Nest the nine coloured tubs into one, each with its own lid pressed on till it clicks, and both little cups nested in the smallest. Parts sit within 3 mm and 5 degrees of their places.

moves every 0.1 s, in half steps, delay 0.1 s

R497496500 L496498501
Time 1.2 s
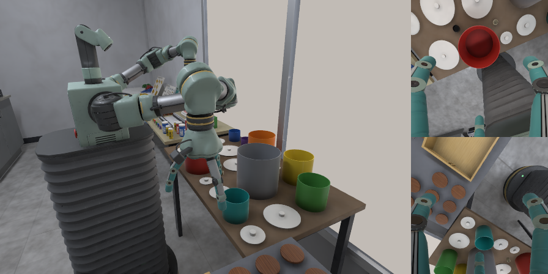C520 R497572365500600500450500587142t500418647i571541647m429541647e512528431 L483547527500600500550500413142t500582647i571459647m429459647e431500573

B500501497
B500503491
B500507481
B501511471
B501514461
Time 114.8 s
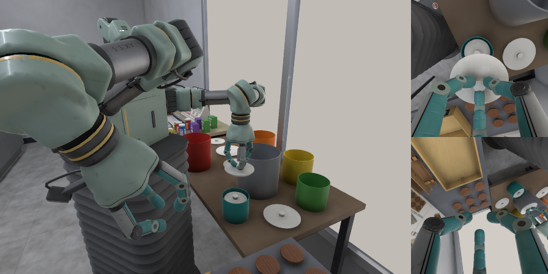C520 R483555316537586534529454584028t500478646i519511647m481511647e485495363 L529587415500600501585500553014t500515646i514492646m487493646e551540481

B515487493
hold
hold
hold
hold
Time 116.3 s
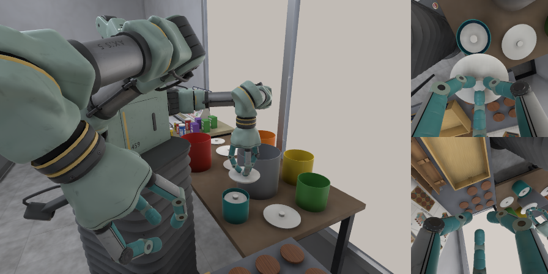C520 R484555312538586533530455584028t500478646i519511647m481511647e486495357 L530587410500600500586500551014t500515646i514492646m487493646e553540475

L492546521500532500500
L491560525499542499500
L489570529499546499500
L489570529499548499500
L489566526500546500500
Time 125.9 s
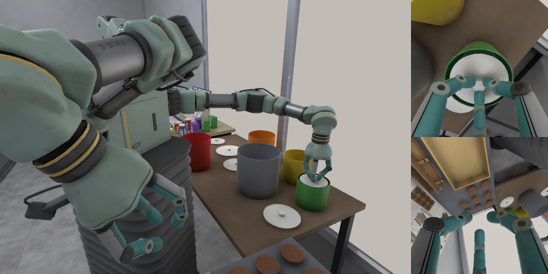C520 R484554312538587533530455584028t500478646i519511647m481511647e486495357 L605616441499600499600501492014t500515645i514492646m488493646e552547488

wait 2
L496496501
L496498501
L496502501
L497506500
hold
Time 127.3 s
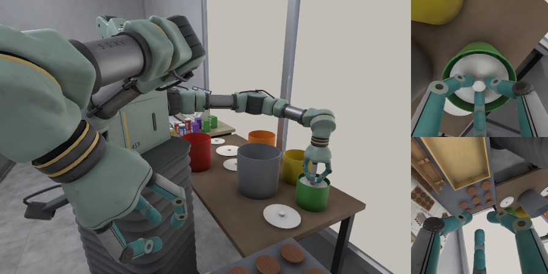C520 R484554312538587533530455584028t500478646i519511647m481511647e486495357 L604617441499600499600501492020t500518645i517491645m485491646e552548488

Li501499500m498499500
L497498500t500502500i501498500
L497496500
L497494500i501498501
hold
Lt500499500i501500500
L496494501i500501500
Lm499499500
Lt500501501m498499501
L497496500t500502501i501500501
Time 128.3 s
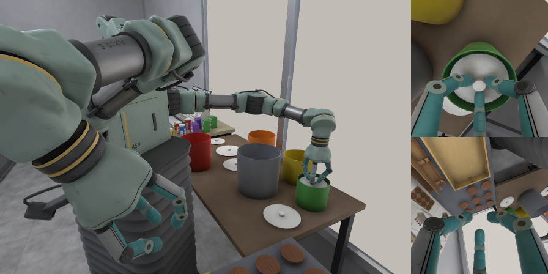C520 R484554312538587533530455584028t500478646i519511647m481511647e486495357 L604617441499600499600501492024t500520646i518490646m483490646e552547488

Lt500502501i501499501m498499501
L497492500
L497470500
L497444503t500501500
L496416520
L496404542
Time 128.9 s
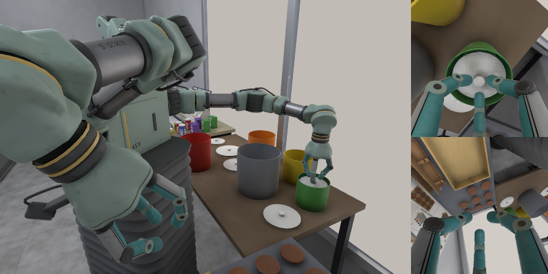C520 R484554312538587533530455584028t500478646i519511647m481511647e486495357 L605610442499600499600501492027t500522646i519489647m481489647e552543490

L494406576
L493416602
L494428612
L493436604
L496452581
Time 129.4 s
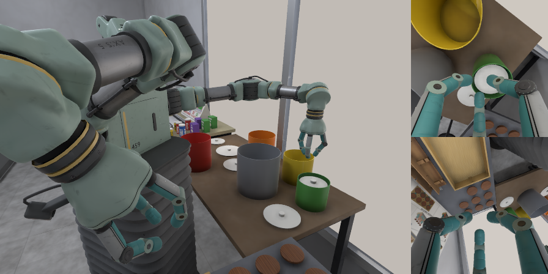C520 R484554312538587533530455584028t500478646i519511647m481511647e486495357 L604593461500600499600500492027t500522646i519489647m481489647e548534505

L495464556
L496480528
L495488513
L497494503
hold
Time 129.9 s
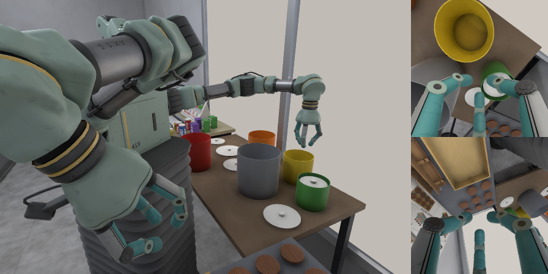C520 R484554312538587533530455584028t500478646i519511647m481511647e486495357 L604589469499600499600501492027t500522646i519489647m481489647e546532509

hold
hold
B498502503
B492507514
B484514529
L494496508500500500500 B475520544
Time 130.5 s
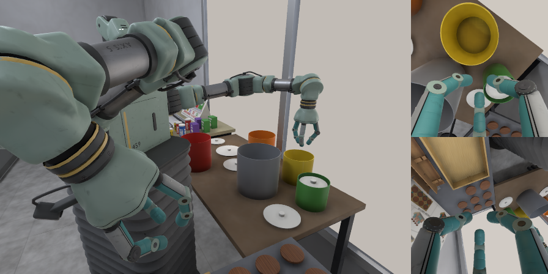C520 R487555316536586535527454585028t500478646i519511647m481511647e487495364 L601589478499600500600501496027t500522646i519489647m481489647e541532518

L494498514 B468526556
B462531566
B458534572
B456535575
B456534575
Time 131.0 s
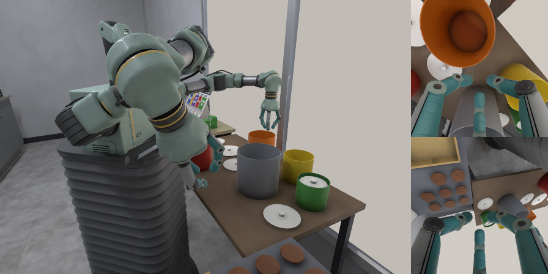C520 R501554359527587542506455589028t500478646i519511647m481511647e490495402 L574589542499600499598501519027t500522646i519489647m481489647e506532565

B458533572
B463530564
B470525554
B477519541
B486512526
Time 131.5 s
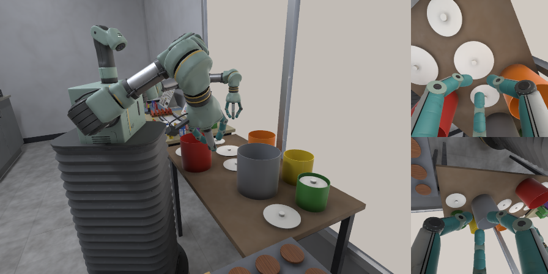C520 R504554397518587547487455588028t500478646i519511647m481511647e486496437 L536589592500600499592501540027t500522646i519489647m481489647e467532599

hold
hold
hold
hold
hold
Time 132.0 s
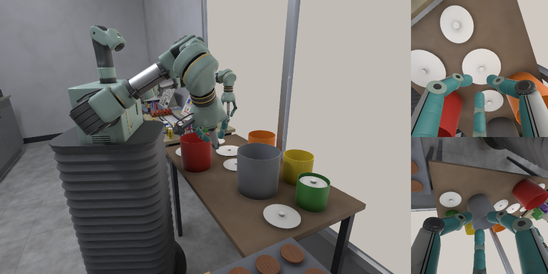C520 R506555398516586548485454588028t500478646i519511647m481511647e485495440 L534589594499600499591501541027t500522646i519489647m481489647e463532601

hold
hold
hold
hold
hold
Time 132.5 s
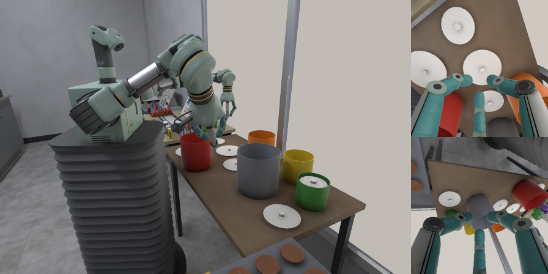C520 R505554399517587547485455588028t500478646i519511647m481511647e485495440 L534589595499600499591501541027t500522646i519489647m481489647e463532602

hold
hold
hold
Lt500504502i504498501m496498501
Lt500520506i517490505m483490505
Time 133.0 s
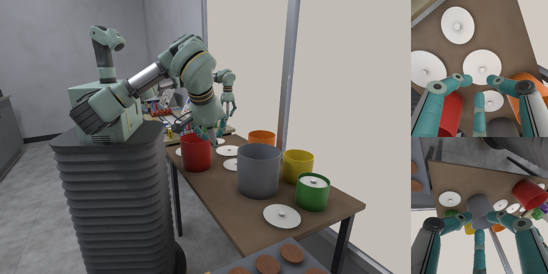C520 R505554400517587547485455588028t500478646i519511647m481511647e485495440 L533589595499600499591501541028t500522647i519489647m481489647e463532602

Lt500537505i536480504m465480504
Lt500548500i543475500m457475500
Lt500539495i537479495m463478495
Lt500524495
Lt500513496
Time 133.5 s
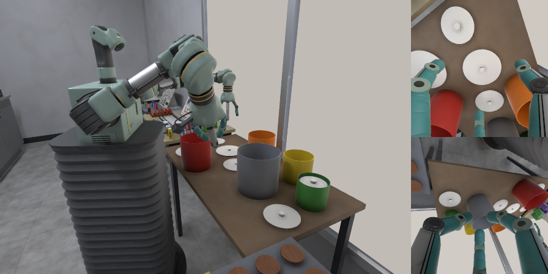C520 R505554399517587547485455588028t500478646i519511647m481511647e485495440 L534589595499600499591501541138t500577648i567461648m433461648e463532602

hold
hold
Lt500501500i501499500m499500500
Lt500499500
L496500498t500490500i494504500m506504500
L494506503500502500500t500487500i489506500m511506500
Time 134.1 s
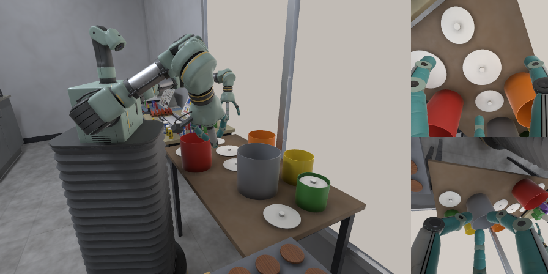C520 R505554399517587547485455588028t500478646i519511647m481511647e485495440 L534589595499600499591501541142t500583646i571459647m429459646e463532602

L491516508500504500500t500488500i490506500m510506500
L487528515500506500500t500491500i491505500m509506500
L482540522500508500500t500493500i490506500m510506500
L478550526501510499500t500495500i490506500m510506500
L476554530501510499500t500495500i491505500m510505500
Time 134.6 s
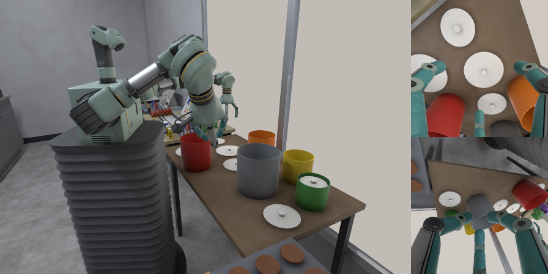C520 R505554399517587547485455588028t500478646i519511647m481511647e485495440 L532595598499600499592501538111t500565647i555469647m445469647e461535604

L475558532501512499500t500494500i490506500m510506500
L473558533500512500500t500493500i490506500m510506500
L473558533500512500500t500492500i490506500m510506499
L475558532500510500500t500491500i490506495m510506494
L476558533501510499500t500491500i490506491m510506491
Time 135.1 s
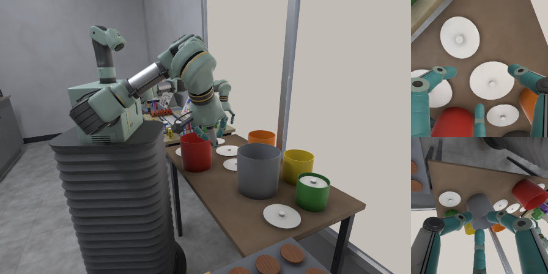C520 R505554399517587547485455588028t500478646i519511647m481511647e485495440 L527608605499600499595501530082t500555647i540477647m460477646e456541607

L476558533501512499500t500491500i489506486m511506487
L476558533500512500500t500489495i490505490m510506491
L475558532500512500500t500488491i490505494m510505494
L475558532500510500500t500488488i492505498m508504498
L475558532501510499500t500487490i495503499
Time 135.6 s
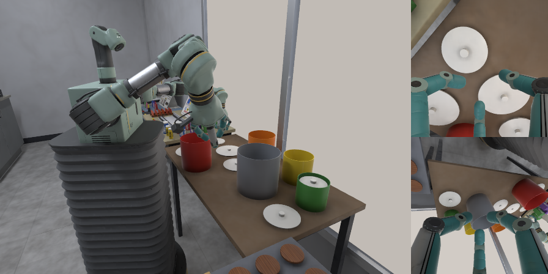C520 R505554399517587547485455588028t500478646i519511647m481511647e485495440 L522621612499600500598501522046t500538640i524486633m476486633e453547609

L475556532501510499500i497502500m503502500
L476554530501510499500t500493498
L479548528500510500500t500495499
L481542523500510500500t500500502i499501500m501501500
L485534519t500502501i492505496m508504496
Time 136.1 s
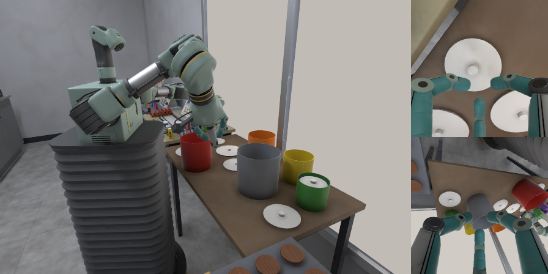C520 R505554399517587547485455588028t500478646i519511647m481511647e485495440 L518633619499600500599501515031t500525632i520488633m480489633e451552609

L487526515501506499500t500498500i499500500m499500500
L490516510i501499501m498499501
L493510507m496498502
L496502501
hold
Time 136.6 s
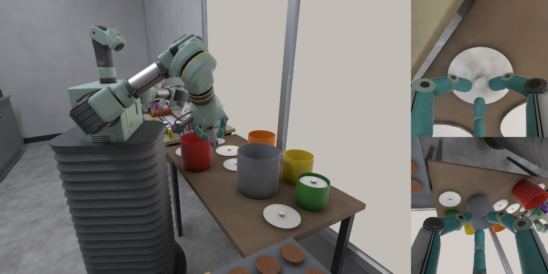C520 R505554399517587547485455588028t500478646i519511647m481511647e485495440 L516638622500600500599500512029t500524633i519489633m480489633e451554609

Li501500500
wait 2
L499500499
L500506497
L502512496
L500516497
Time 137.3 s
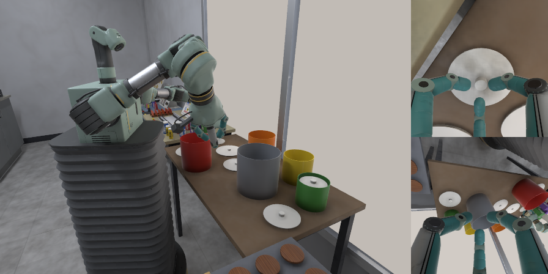C520 R505554399517587547485455588028t500478646i519511647m481511647e485495440 L516639622500600500599500512030t500523633i520489633m480489633e451555609

L500516497
L499514499
L497508497
hold
hold
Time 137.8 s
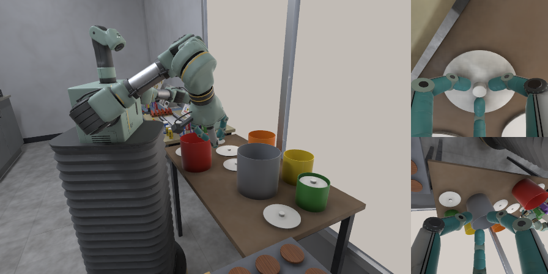C520 R505554399517587547485455588028t500478646i519511647m481511647e485495440 L516643622500600500599500511030t500523633i520489633m480489633e452557608

Lt500495500i496502500m504502500
Li495503500
Lt500495500m504502500
Lt500496500i495503500m504503500
Lt500497500i495503500m504503500
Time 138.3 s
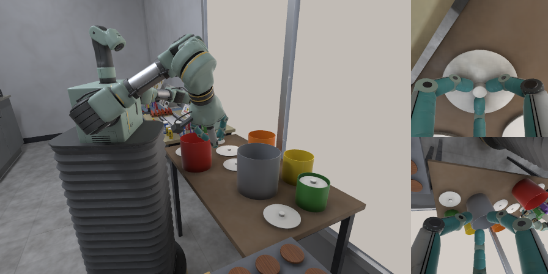C520 R505554399517587547485455588028t500478646i519511647m481511647e485495440 L516643622500600500599500511020t500518633i516491633m484491633e452557608

Lt500499500i497501500m504503500
Lt500495496i492505494m508504494
Lt500489492i484509486m516509487
Lt500484488i478512479m521512480
Li479512481
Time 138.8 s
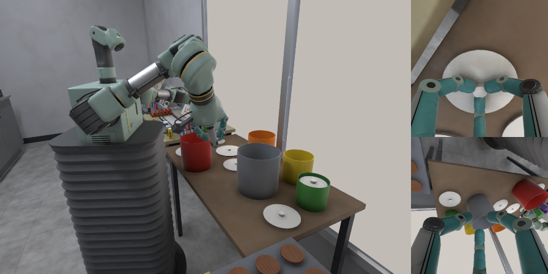C520 R505554399517587547485455588028t500478646i519511647m481511647e485495440 L516643622500600500599500511016t500516632i514493632m486492632e452557608

hold
hold
L497474497
L502450493
L511420479
L520400463
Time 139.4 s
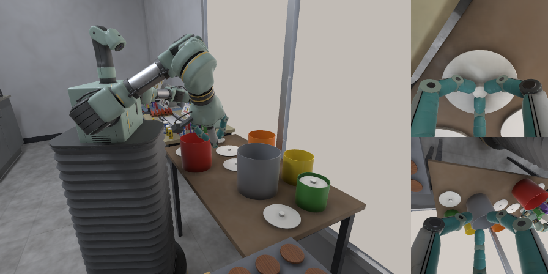C520 R505554399517587547485455588028t500478646i519511647m481511647e485495440 L517637621500600500599500511016t500516632i514492632m486492632e451554609

L527388450
L532384446
L533386442
L533386442
L532386443
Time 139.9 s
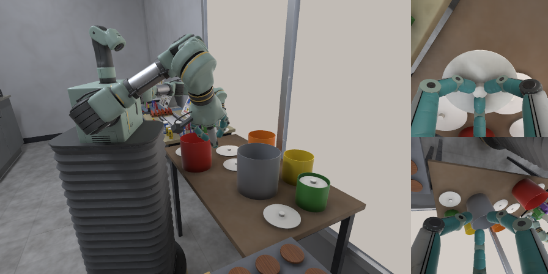C520 R505554399517587547485455588028t500478646i519511647m481511647e485495440 L524614611500600501599500512016t500516632i514493632m486492632e454544609

L532386443
L530394447
L526408454
L518430464
L512450475
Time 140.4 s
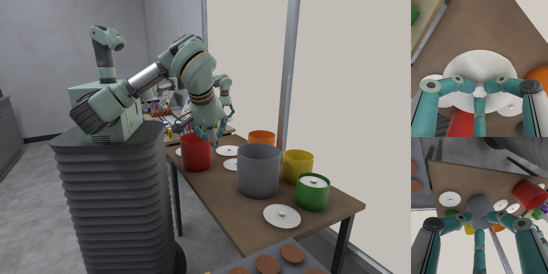C520 R505554399517587547485455588028t500478646i519511647m481511647e485495440 L530593600500600500599500511016t500516632i514493632m486492632e459534605

L505470485
hold
hold
hold
B500500499
B504496492
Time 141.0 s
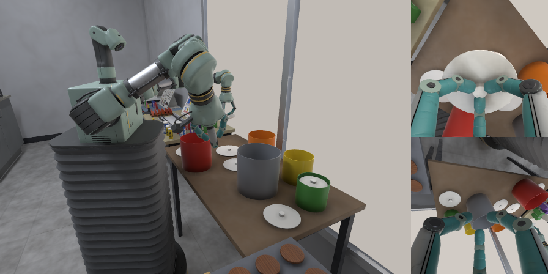C520 R505554399517587547485455588028t500478646i519511647m481511647e485495440 L531590599500600500599500511016t500516632i514493632m486492632e461532604

B511489479
B520481463
B527474449
B532468438
B535463430
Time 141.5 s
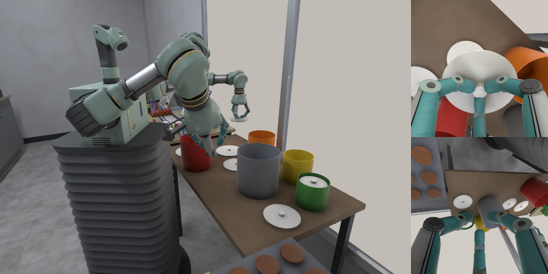C520 R504555374523587544498455589028t500478646i519511647m481511647e490496416 L558590568500600500600500497016t500516632i514493632m486492632e489532582

B537461426
B538461425
B536462428
B533466434
B528471443
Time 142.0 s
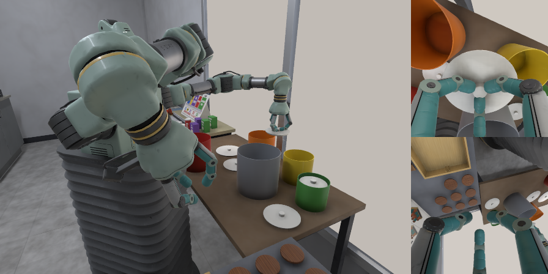C520 R491555329534586537521455587028t500478646i519511647m481511647e489495375 L594590502500600501596501472016t500516632i514493632m486492632e530532535

B523478456
B515485471
B507493487
hold
hold
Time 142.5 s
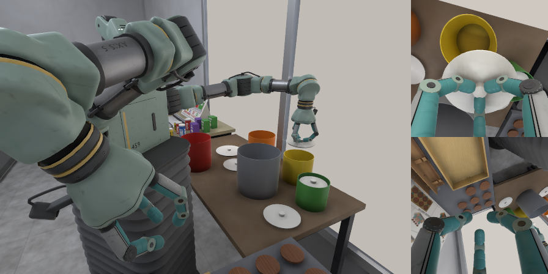C520 R484555314537586534529454584028t500478646i519511647m481511647e485495360 L602590477500600501593500463016t500516632i514493632m486492632e542532516

hold
hold
hold
hold
hold
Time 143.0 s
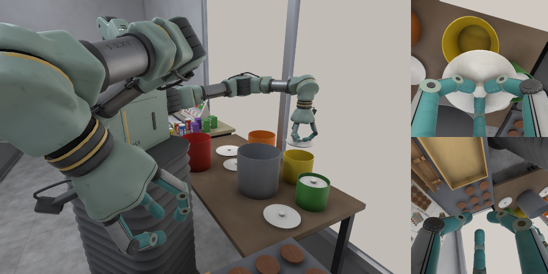C520 R484555314537587534529455584028t500478646i519511647m481511647e486495360 L602590477500600501593500463016t500516632i514493632m486492632e542532516

hold
hold
R497498500
hold
hold
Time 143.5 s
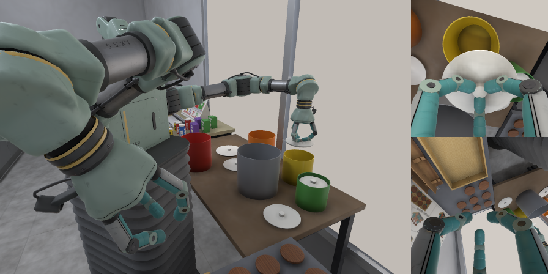C520 R484554315537587534529455584028t500478646i519511647m481511647e486495360 L602590478500600500593500463016t500516632i514493632m486492632e542532516

L498504486500508500500
L498514472500518500500
L499526452500530500500
L499536438500538500500
R497498500 L501542428500544500500
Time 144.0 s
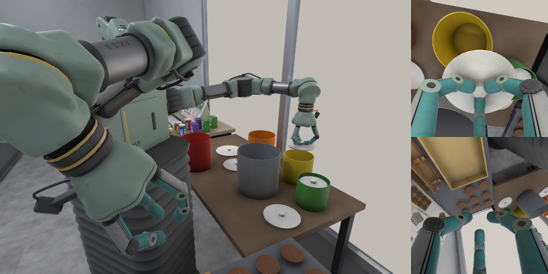C520 R484554315537587534529455584028t500478646i519511647m481511647e486495360 L602594471500600501587501450016t500516632i514493632m486492632e544534512

L501544425499546499500
L501544425499546499500
L500542426499546499500
L501540431500544500500
L499536438500538500500
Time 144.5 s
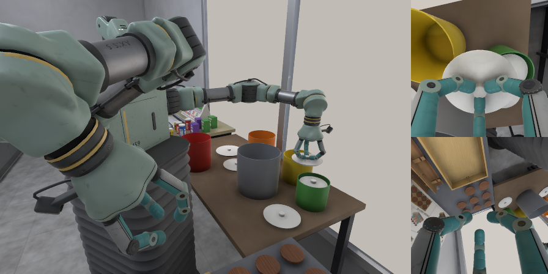C520 R484554315537587534529455584028t500478646i519511647m481511647e486495360 L604604456500600500565500424016t500516632i514493632m486492632e548539500

L499526452500530500500
L498516466499520499500
L498508483499512499500
hold
hold
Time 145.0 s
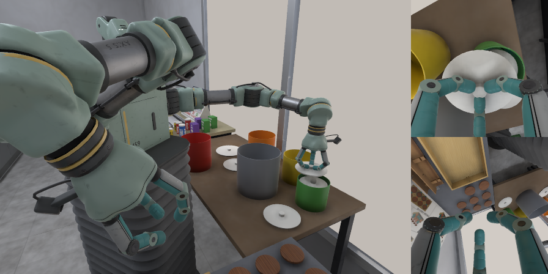C520 R484554315537587534529455584028t500478646i519511647m481511647e486495360 L604609449500600500553500415016t500516632i514493632m486492632e550541494

hold
hold
L498508480
L499518463
L499524455
L499522460
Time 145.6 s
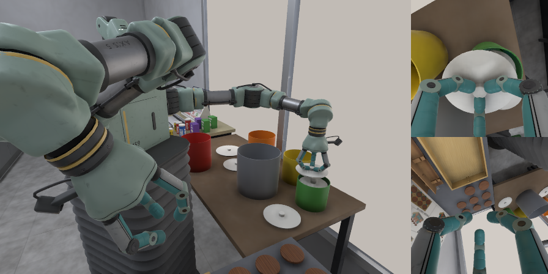C520 R484554315537587534529455584028t500478646i519511647m481511647e486495360 L604611446500600500553500415016t500516632i514493632m486492632e550543490

L498512474500500500500
hold
hold
hold
hold
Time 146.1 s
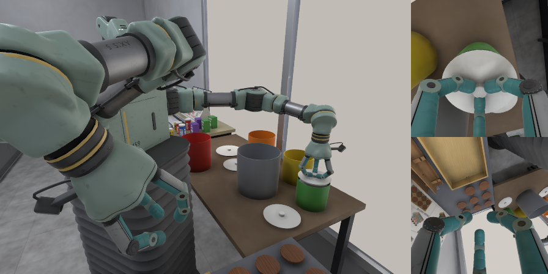C520 R484554315537587534529455584028t500478646i519511647m481511647e486495360 L604613441500600500553500415016t500516632i514493632m486492632e551544487

hold
L497500500
L497504503
L496510501
L496512501
L497514500
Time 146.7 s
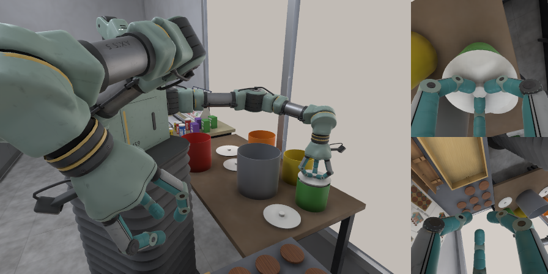C520 R484554315537587534529455584028t500478646i519511647m481511647e486495360 L604615442500600500553500415016t500516632i514493632m486492632e551545487

L497512500
L497512500t500486490m521512480
L497514500
L496520501
L496522501
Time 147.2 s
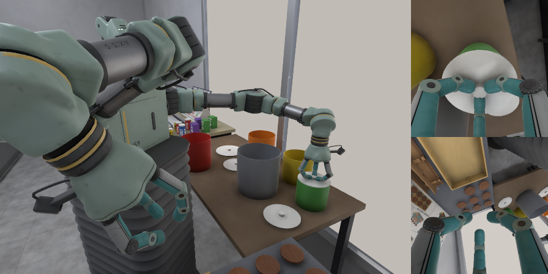C520 R484554315537586534529455584028t500478646i519511647m481511647e486495360 L605616442500600499553499415016t500516632i514492632m486492632e551546487

L496524501
Lt500485490m521512483
hold
hold
L496504501
L496486501
